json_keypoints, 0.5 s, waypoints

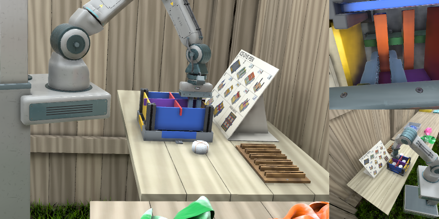R 443 -239 66, -2 -7 -100, -93 36 0, 15. Base. Camera -481 -1554 544, 50 82 -28, 86 -50 8
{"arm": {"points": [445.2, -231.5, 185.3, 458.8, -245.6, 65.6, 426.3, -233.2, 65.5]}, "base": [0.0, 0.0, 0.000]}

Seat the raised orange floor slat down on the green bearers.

{"arm": {"points": [443.5, -238.0, 182.1, 451.9, -245.0, 62.2, 433.2, -237.9, 62.2]}}
